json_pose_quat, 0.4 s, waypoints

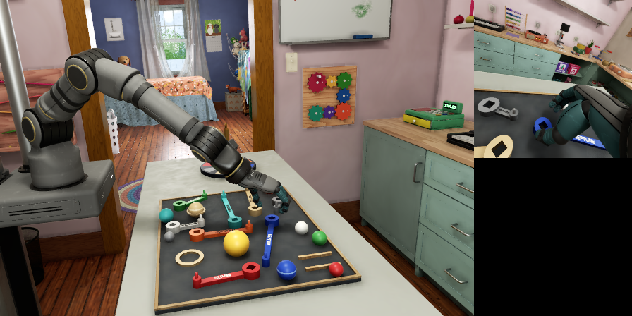R 597 -253 59, 23 35 -91, 83 -55 0, 45, tips 13 10 104, 18 68 106, 3 68 105. Base. Camera 403 -1028 421, 14 95 -29, 99 -17 -5
{"arm": {"position": [0.597, -0.253, 0.059], "rotation": [0.102, -0.861, -0.461, -0.190], "gripper": 0.045, "thumb": [0.013, 0.010, 0.104], "index": [0.018, 0.068, 0.106], "middle": [0.003, 0.068, 0.105]}, "base": [0.000, 0.000, 0.000]}

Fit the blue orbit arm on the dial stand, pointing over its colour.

{"arm": {"position": [0.598, -0.252, 0.025], "rotation": [0.100, -0.861, -0.460, -0.191]}}
